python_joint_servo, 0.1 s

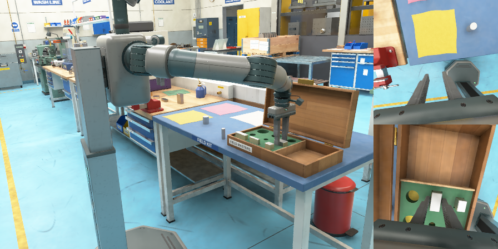R joints 83 49 -101 89 85 -73 -56, 639 -355 58, 0 0 -100, -99 -14 0, 38. L joints 100 89 -91 137 -83 96 -123, 360 439 248, 0 0 -100, 15 -99 0, 41. Torso joints 798. Base. Camera -264 -1387 566, 38 88 -30, 91 -41 -5
right.servo_j([1.440, 0.856, -1.762, 1.557, 1.478, -1.278, -0.985])
right.gripper.move(0.038)
left.servo_j([1.741, 1.551, -1.588, 2.390, -1.457, 1.674, -2.148])
left.gripper.move(0.041)
torso.move(0.798)
base.move(0.000, 0.000, 0.000)

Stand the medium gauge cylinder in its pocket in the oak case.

right.servo_j([1.443, 0.857, -1.762, 1.557, 1.480, -1.281, -0.986])
right.gripper.move(0.045)
